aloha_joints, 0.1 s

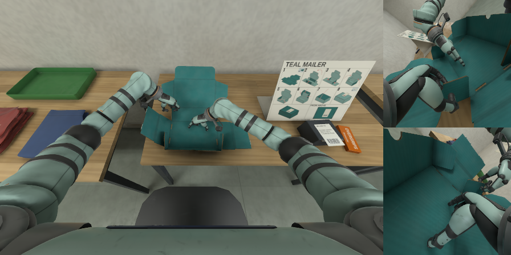R joints 48 29 -50 81 90 -67 -19, 483 -33 11, 0 1 -100, 18 98 1, 59, tips 13 -10 102, 13 87 104, 5 37 63. L joints 54 30 -36 68 107 -88 -32, 548 105 76, 0 0 -100, -6 100 0, 14, tips 14 -19 91, 15 -55 92, 5 -36 63. Torso joints 262. Base. Head 0 52. Camera 119 0 595, 53 0 -85, 0 -100 0
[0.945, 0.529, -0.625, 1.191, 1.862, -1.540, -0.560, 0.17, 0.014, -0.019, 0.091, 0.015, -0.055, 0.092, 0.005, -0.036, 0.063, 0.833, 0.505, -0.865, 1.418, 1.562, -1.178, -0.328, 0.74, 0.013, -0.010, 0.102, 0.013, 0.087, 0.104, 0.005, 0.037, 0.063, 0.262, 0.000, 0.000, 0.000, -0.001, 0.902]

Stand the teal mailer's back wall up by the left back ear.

[0.948, 0.527, -0.624, 1.185, 1.864, -1.542, -0.561, 0.10, 0.014, -0.023, 0.091, 0.015, -0.050, 0.092, 0.005, -0.036, 0.063, 0.831, 0.493, -0.876, 1.394, 1.552, -1.179, -0.337, 0.55, 0.015, -0.005, 0.103, 0.015, 0.074, 0.107, 0.005, 0.037, 0.063, 0.261, 0.000, 0.000, 0.000, -0.001, 0.902]
